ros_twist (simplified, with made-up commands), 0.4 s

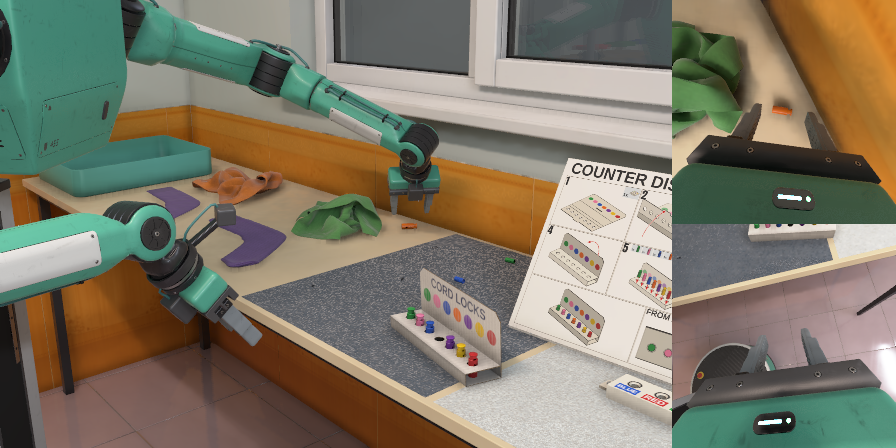R 444 -189 114, 42 46 -78, 74 -68 0, 49. L 589 630 57, -13 56 -82, 97 24 1, 65. Camera 766 -1111 552, -19 94 -29, 98 19 -2

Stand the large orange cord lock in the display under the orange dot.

right_twist: {linear: {x: 0.000, y: 0.000, z: 0.000}, angular: {x: 0.00, y: 0.00, z: 0.00}}
right_gripper: {position: 0.049}
left_twist: {linear: {x: -0.001, y: 0.010, z: -0.039}, angular: {x: 0.00, y: 0.01, z: 0.01}}
left_gripper: {position: 0.065}
